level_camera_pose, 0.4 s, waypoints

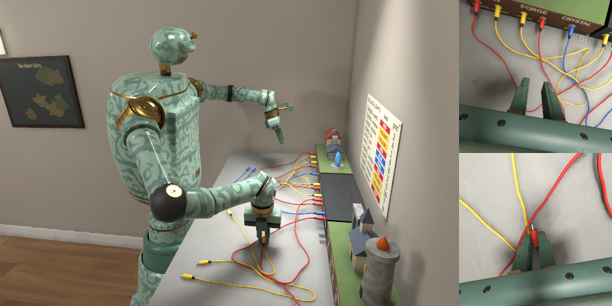R 81 625 823, 3 99 11, 98 0 -22, 11. L 225 474 1367, 33 94 -7, -21 0 -98, 21. Base. Camera 641, -2 36 93, 100 5 0
R520656456503599511598500478011 L556618592533594493479500402021 B500500500

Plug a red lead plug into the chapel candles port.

R519651446503599512597500478000
